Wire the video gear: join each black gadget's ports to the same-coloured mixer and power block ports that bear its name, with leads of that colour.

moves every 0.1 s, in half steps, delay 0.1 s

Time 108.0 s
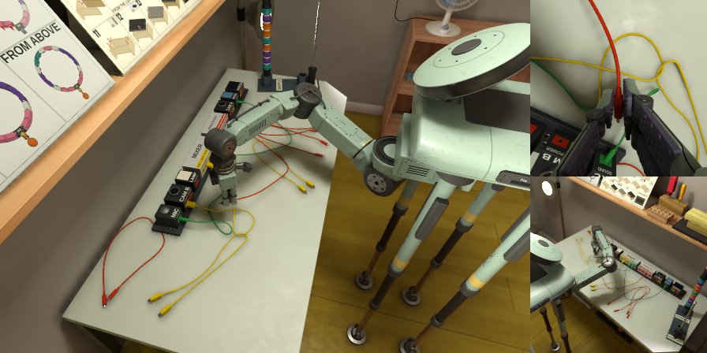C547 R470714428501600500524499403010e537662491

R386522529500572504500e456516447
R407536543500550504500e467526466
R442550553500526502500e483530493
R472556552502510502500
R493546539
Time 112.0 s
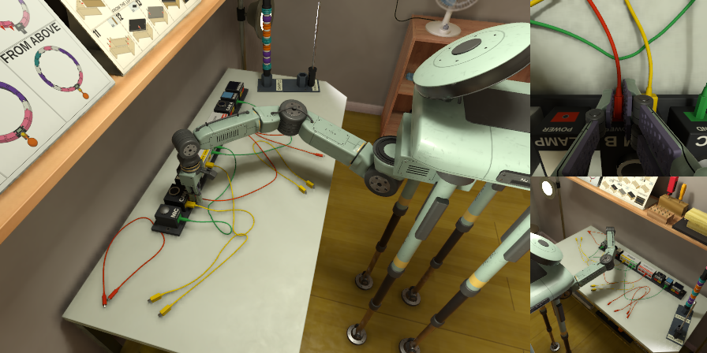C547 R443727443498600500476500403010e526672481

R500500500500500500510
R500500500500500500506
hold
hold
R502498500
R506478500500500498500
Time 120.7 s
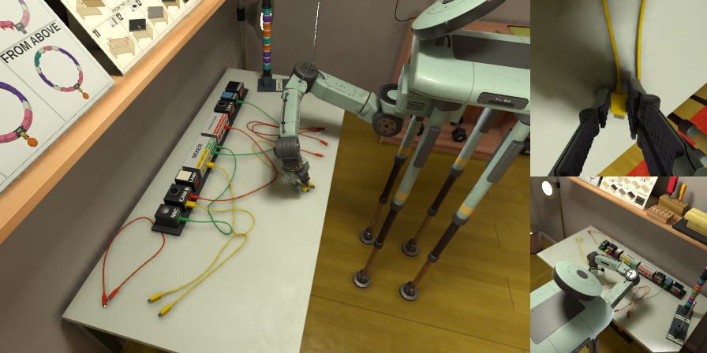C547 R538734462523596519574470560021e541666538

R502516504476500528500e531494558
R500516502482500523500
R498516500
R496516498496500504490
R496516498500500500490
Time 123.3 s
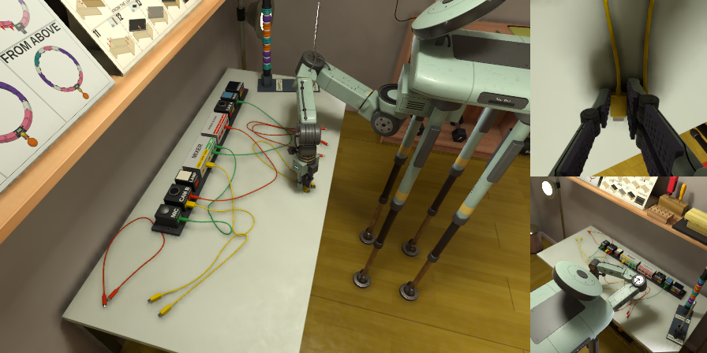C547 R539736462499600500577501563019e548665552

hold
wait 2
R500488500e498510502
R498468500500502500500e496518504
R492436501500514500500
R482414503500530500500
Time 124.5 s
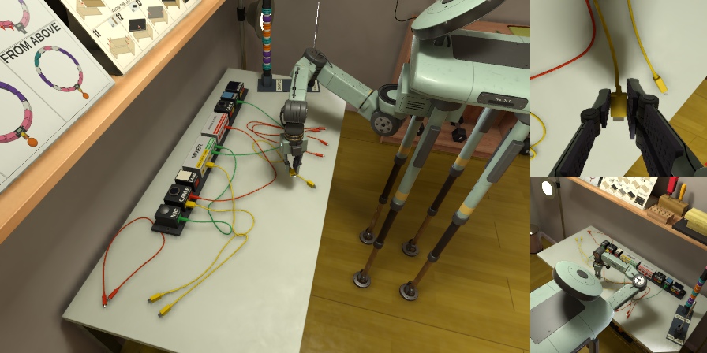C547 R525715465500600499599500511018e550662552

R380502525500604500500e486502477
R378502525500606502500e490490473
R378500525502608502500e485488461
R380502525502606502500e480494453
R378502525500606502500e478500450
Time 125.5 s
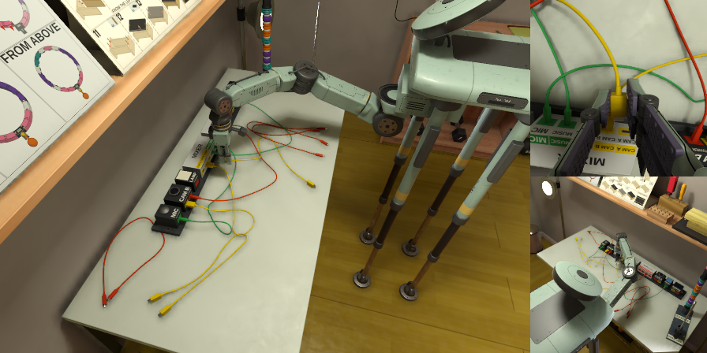C547 R465716480501600500488500401018e539665530

R476552550e498524522
R493544537
R498530524
R499514510
hold
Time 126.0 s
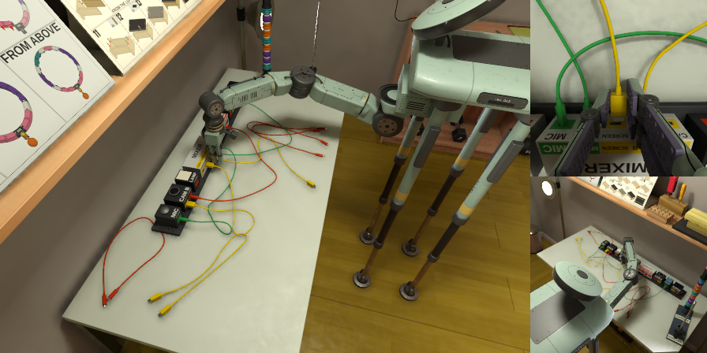C547 R458727491499600500476499403018e538671534

R500500500
hold
hold
R496500502504500500500
R492500503508500499500
R488500503
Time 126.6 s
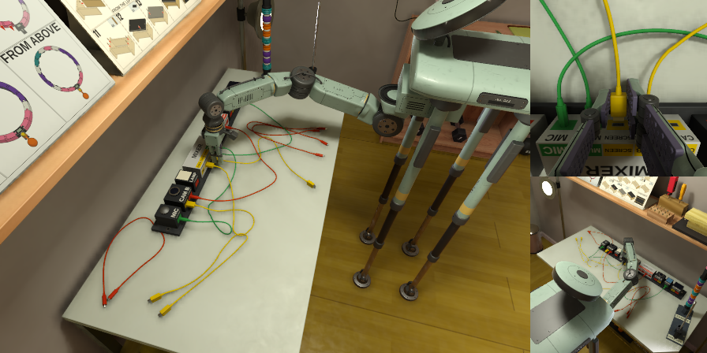C547 R458727492500600501476501403018e538671533

R488502503
R490502503
R490500503
R488502503
R486502503
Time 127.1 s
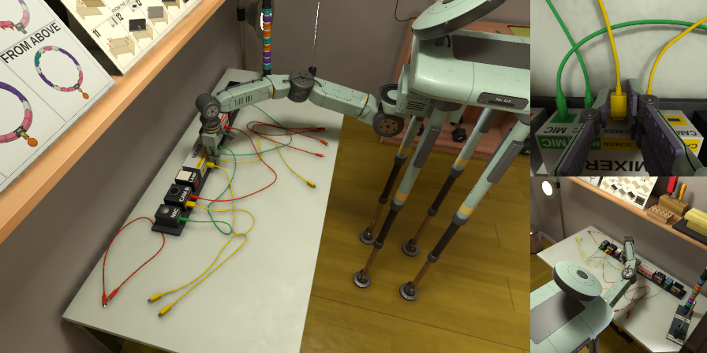C547 R455727492500600503476503403018e537672529

R484502503
R482502503
R482502503
R482502503
R478502506
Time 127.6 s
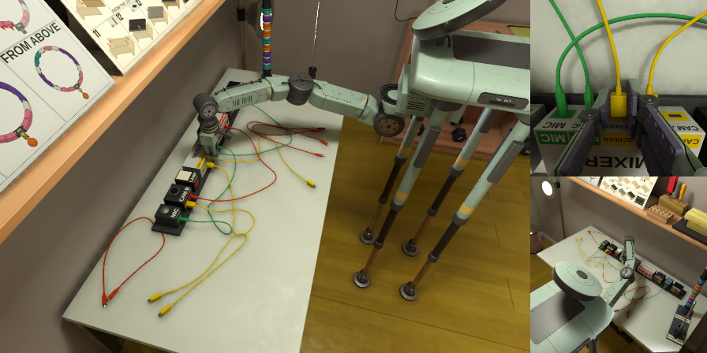C547 R454727492501600503476503403018e536673526

R474502506
R498504500500500504500
hold
hold
R496502500
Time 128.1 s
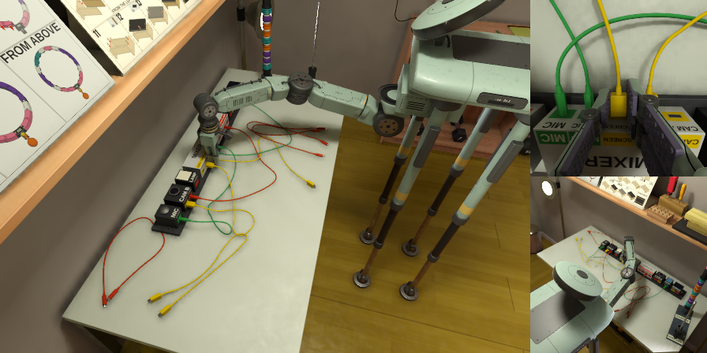C547 R454727492501600503477504403018e536673527

hold
hold
R500502500500500502500
R504500500
hold
hold
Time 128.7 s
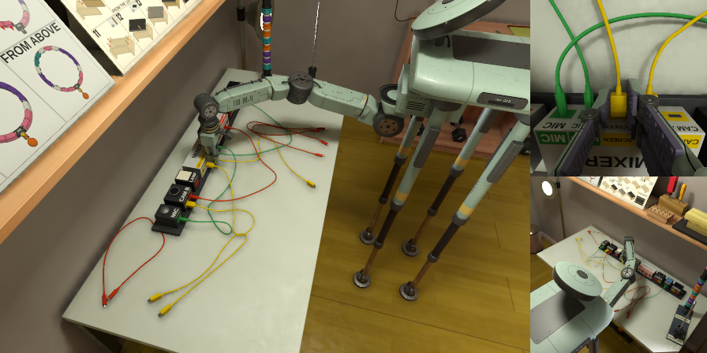C547 R454727492500600504477503403018e536673528

R500500500500500500500
hold
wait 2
R502500500500500500510
R502500500500500500504
R500498500
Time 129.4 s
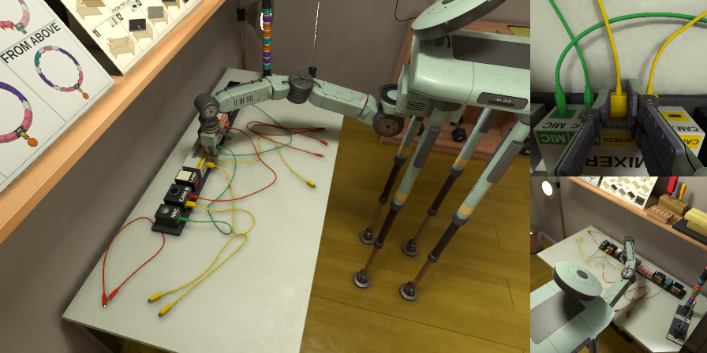C547 R454727492499600504477503403020e536673528

R502488500
R508476499500502498500
R522456494
R535440489500500500500
R559442479496484500500e525456544
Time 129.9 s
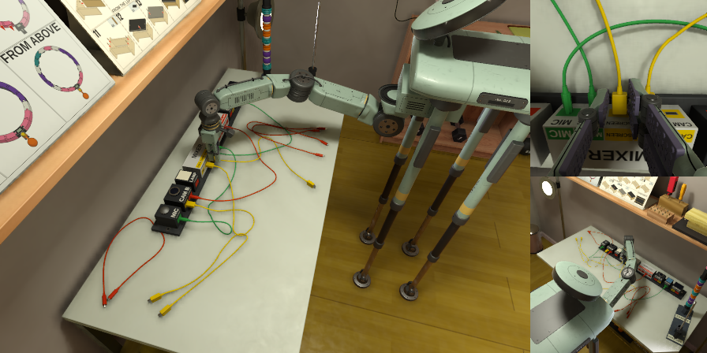C547 R457721492500600503476503403023e538668530

R578458470492464501513e533462564
R590478467488440499500e534480572
R593492463484420497500e529500570
R593502463482410495500e521518559
R595506463481406491500e514528547
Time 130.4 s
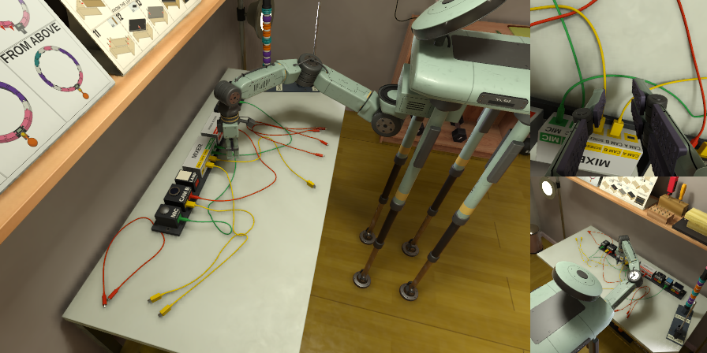C547 R478713484500600495522495403036e546664547

R597506462483404487500e504534530
R595504463485406485500e495534512
R597506462487406483500e488534499
R598506464489404481500e483528485
R598506464492404481500e484504473
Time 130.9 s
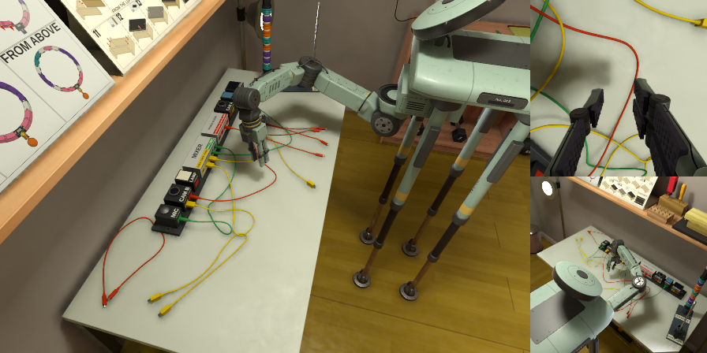C547 R500714475517598488581480445035e546670551

R596506465496406480500e483494463
R598506464500404478500e482478449
R596508465502406478500e479482439
R594514467506410479500e483472431
R588522469509416483500e481484429
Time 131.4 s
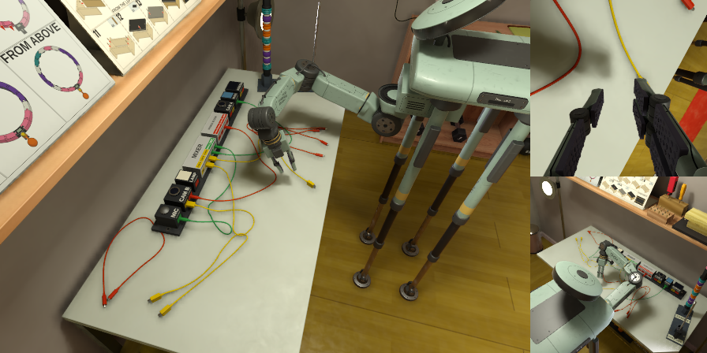C547 R528716465537592513587461531036e541667538

R568532477507434487500e479506441
R547544482505458492500e485510459
R523544492504480496500e494500474
R510534495e501490490
R502518498e502494500
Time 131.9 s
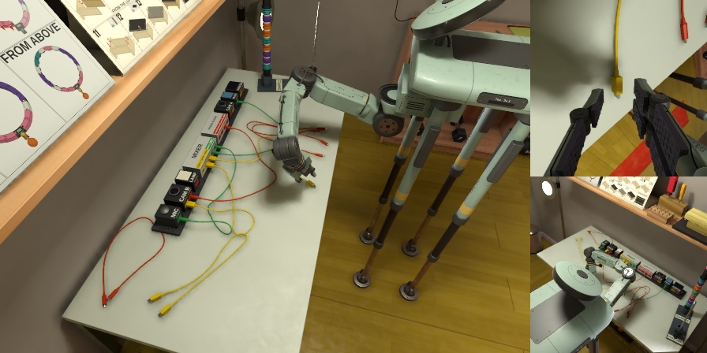C547 R541725461534588535563452561035e538666528

R500506500e502496502
hold
hold
R501514510500500500485
R502528520500500498500
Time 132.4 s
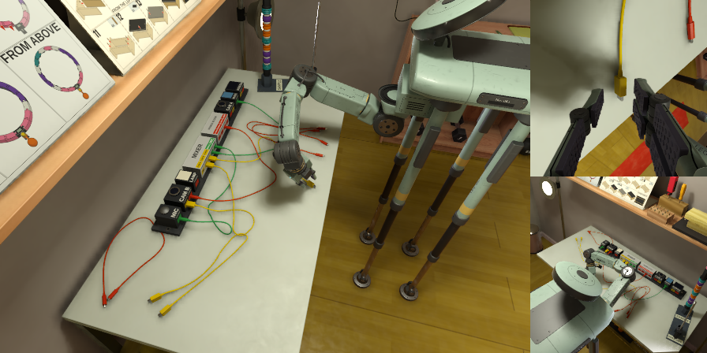C547 R541727460534588534563452561036e538666528

R502536520
R499532512
R500522506
R502510504
R506502506
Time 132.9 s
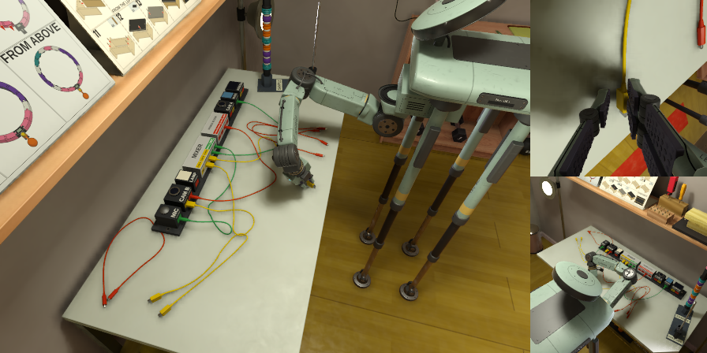C547 R542734464535587534563451561020e538670531

R511502511e505492514
R513502513498500502500e508490519
R513504513496500504500e510490521
R511504511492500507500e510496525
R509504509489500511500e515492533
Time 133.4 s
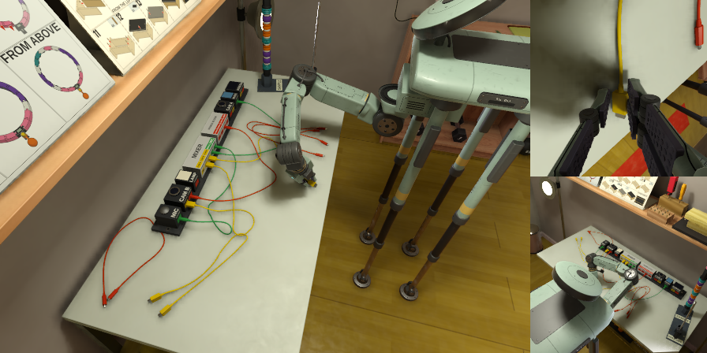C547 R544734467533588532563453562021e540669536

R507504508479500520500
R509506507472500528500
R507510508468500533500
R506514506468500533500
R504514504474500528500
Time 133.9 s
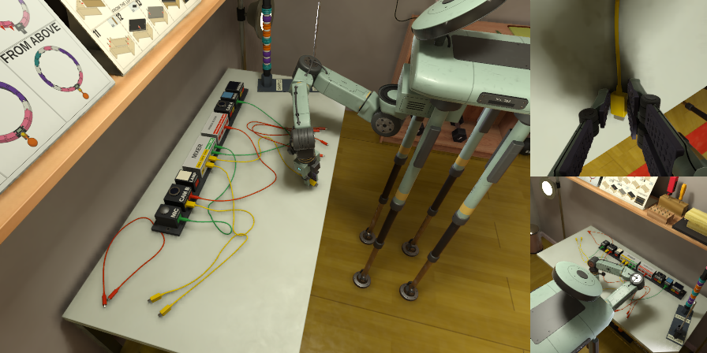C547 R546734469515598515570479568021e546667549

R502516502480500522500e530504550
R500516500489502511500
R498518498496502502490
R496518498500500500490
R498516498502500500490
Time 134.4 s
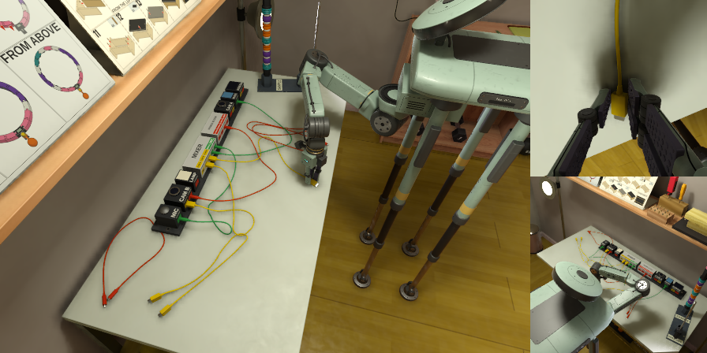C547 R547735470500600499572501570022e552667560

R496518498502500500490
R496518498500500500490
R496518498500500500490
R496518498500502500490
hold
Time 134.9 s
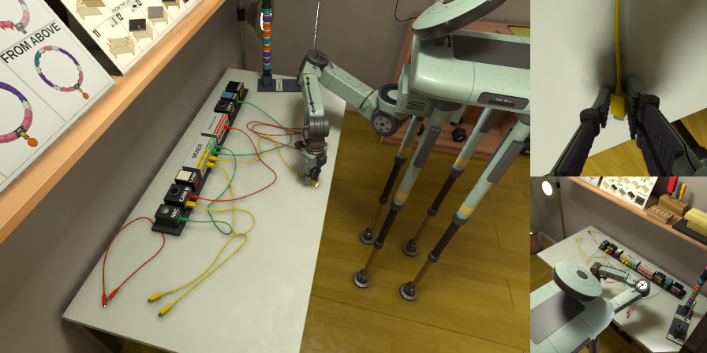C547 R547735470500600499571500570019e552668560

hold
R498510498
R498504498502500502510
R498504498502500502505
R500504500500500500500
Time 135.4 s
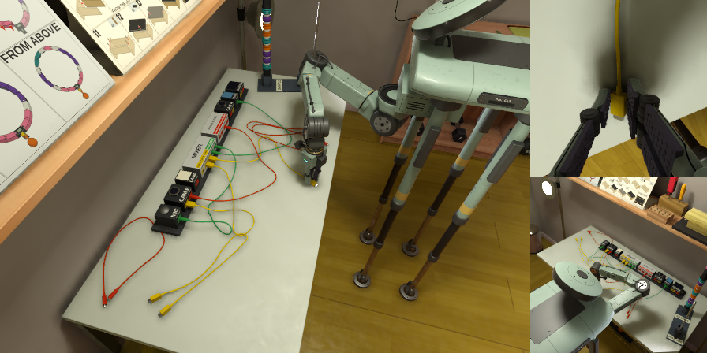C547 R547735469500600500572500570021e552667560

hold
R500500500
R500506500
R500512500500500500475
R500510500
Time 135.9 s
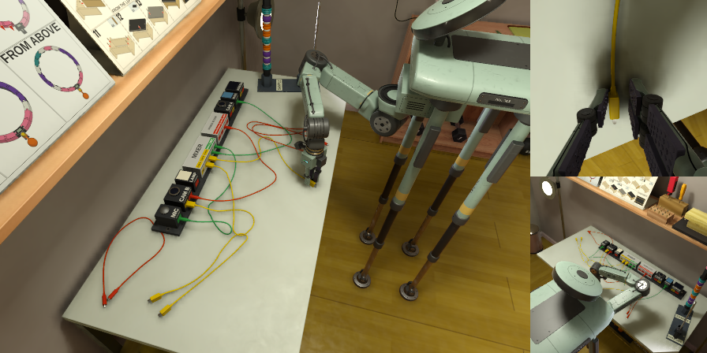C547 R547736469500600500572500570025e552668560

hold
hold
hold
hold
hold
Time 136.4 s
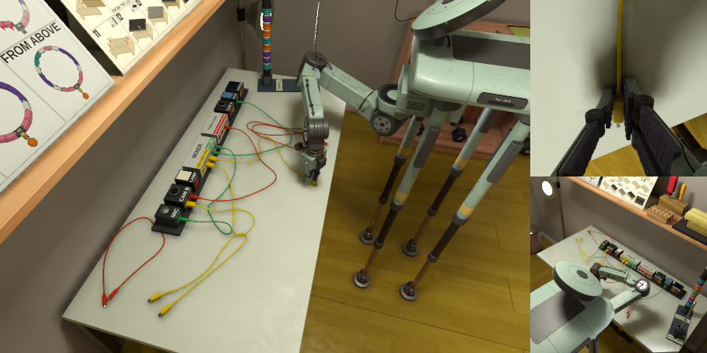C547 R547737469500600499572500570011e552669560

hold
R500500500500500500510
R500500500500500500507
hold
hold
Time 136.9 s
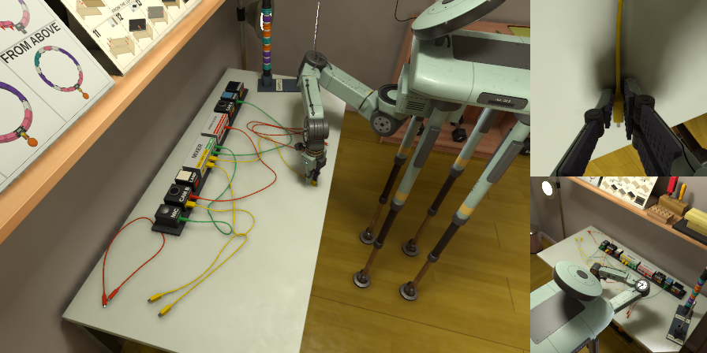C547 R547737469500600499572500570015e552668560

R500498500
R500494500
R498486500
R498476498
R498472496513500489500
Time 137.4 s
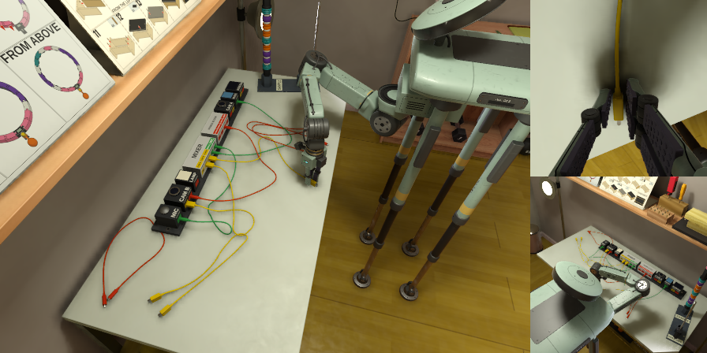C547 R547735469500600499572500570018e552668560

R497472490533500465500e457472415
R493474485546500452518
R488476479548500450500
R488482479535500465500
R488486479519500483500
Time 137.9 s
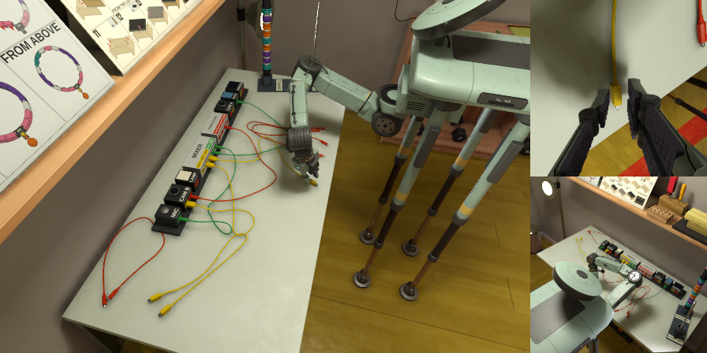C547 R545728467528592526566462564025e542664540

R491492485
R493496488
hold
R498500498
hold
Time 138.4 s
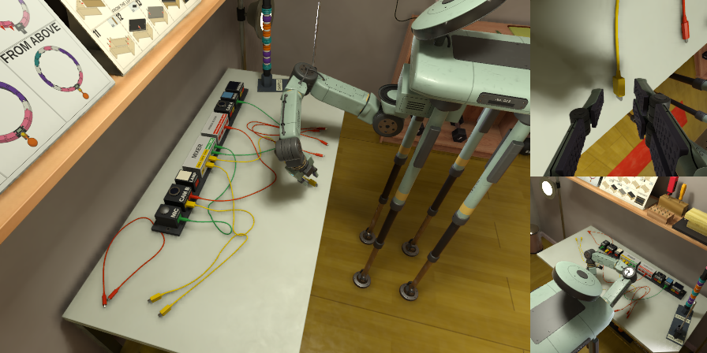C547 R543726463535588534563452561036e539665530

hold
R503514508500496500485e500502504
R503530516500492500500e501506510
R503538516500492500500
R501536510
R502524506500498500500
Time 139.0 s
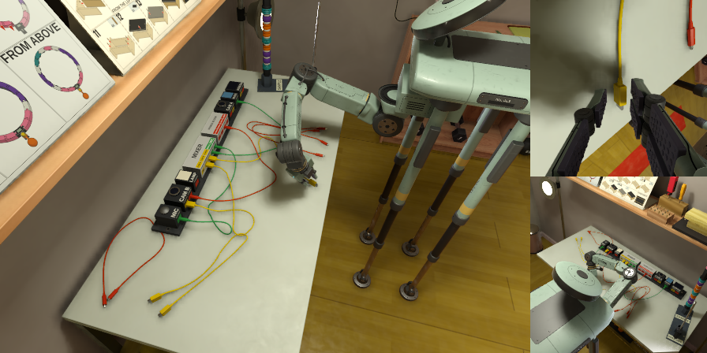C547 R544731465533588535561452563025e539667532

R502512504
R506502506
R511500511
R513502513
R513502513496500502500
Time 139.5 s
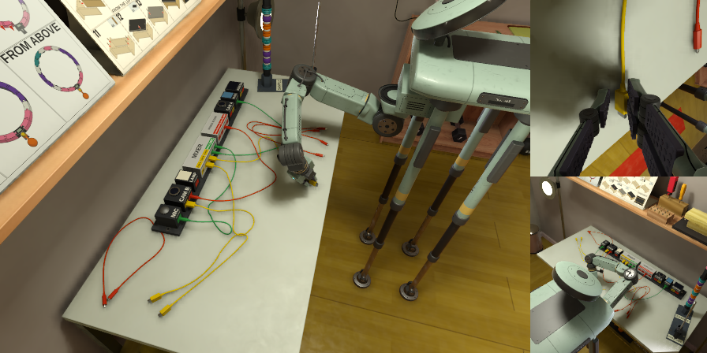C547 R545734467533588535560452564021e539669534

R511504511492500507500
R509504511489500511500e517488535
R509504509481500519500e524486550
R507504508470500526500e536490571
R507506508466500531500
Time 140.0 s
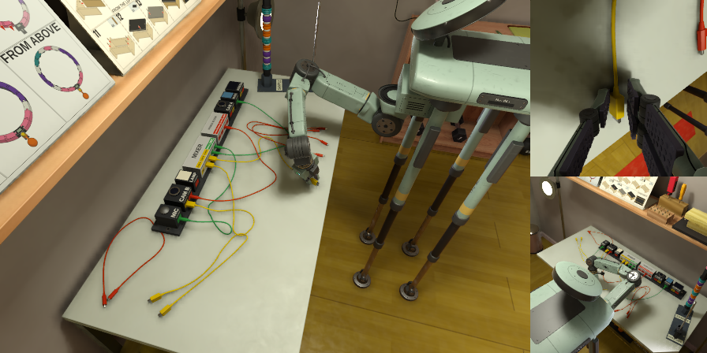C547 R548735470523594525564466569021e544666546

R505508508466500531500
R504506504472500526500
R504504504477500520500
R502502502489500509500
R500504500
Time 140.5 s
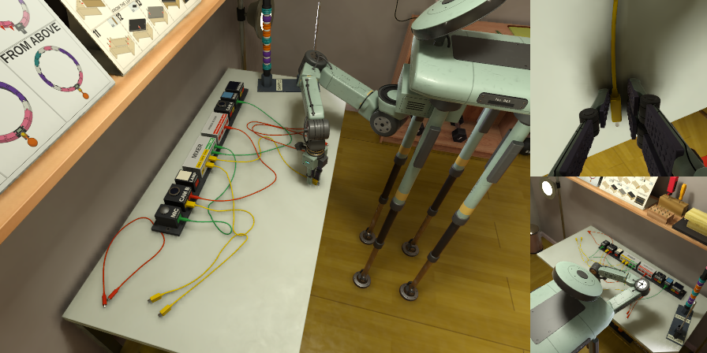C547 R549736471500600501568499573021e553669561

hold
R500502500500500500479
hold
hold
hold
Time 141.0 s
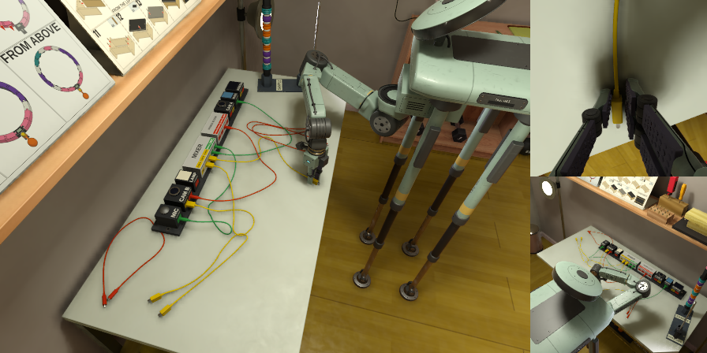C547 R549737471500600500568500573013e553669561

hold
hold
hold
hold
R500500500500500500510
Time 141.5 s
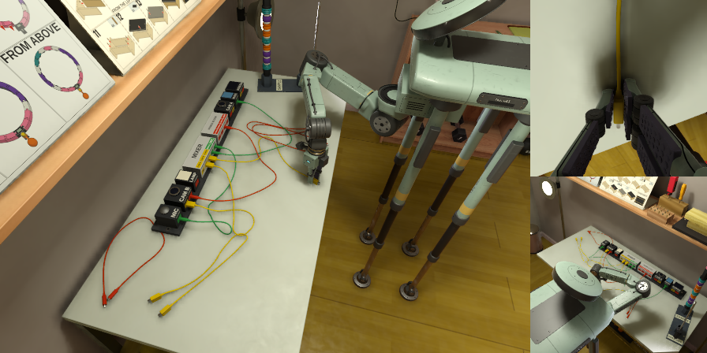C547 R549737471500600500568500573010e553669561

R500500500500500500507
hold
hold
R500502500
R500506500
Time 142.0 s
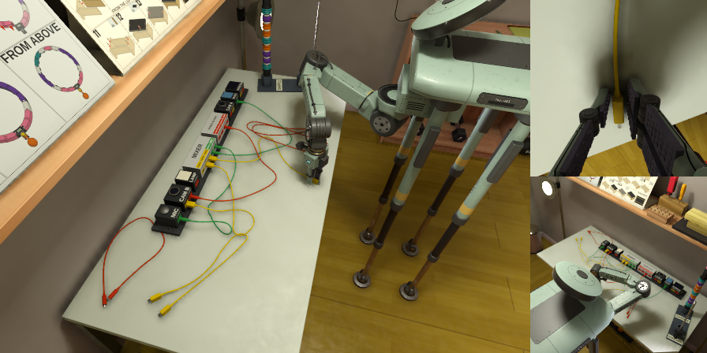C547 R549737471500600500568500573021e553669561

hold
R500508500
hold
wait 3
R500502500e502494502
R500498500
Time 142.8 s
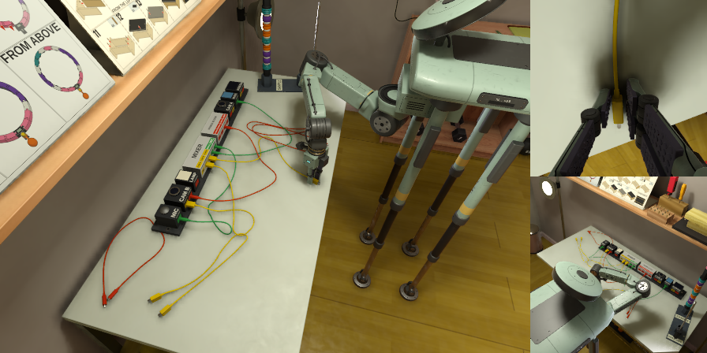C547 R549737471500600500568500573018e553668561

R500488498
R500478498
R498472496504500496500
R496472494513500489518
R495474490536500467500
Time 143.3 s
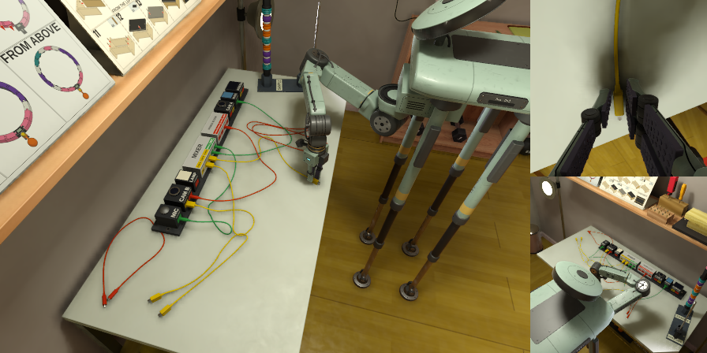C547 R549733471502600502568497573018e553667561

R495476486554500450500e434482369
R492480481549500454500e444490376
R490484479532500471500
R493488483515500487500
R493494483
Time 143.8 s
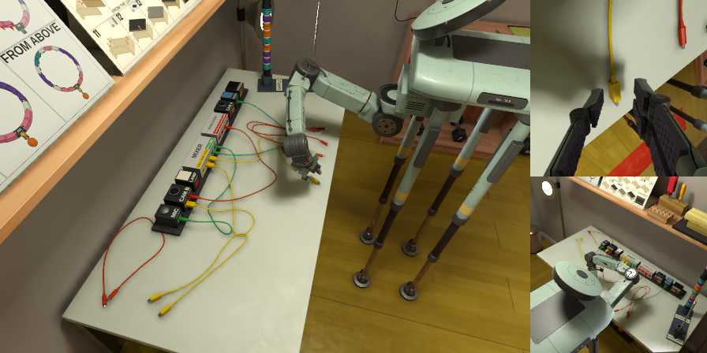C547 R547727467533588535560452564036e541663536

R493496486
R495498490
hold
hold
hold
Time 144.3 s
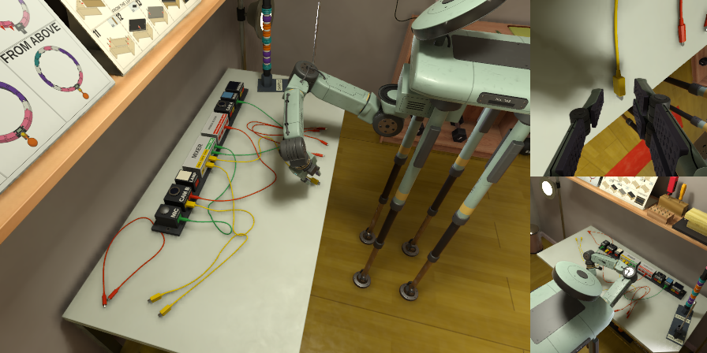C547 R546726464533587535560451564036e539664531

R501516508500494500485
R501532516500488500500
R501540516500488500500e499512508
R501536510500492500500
R502524506
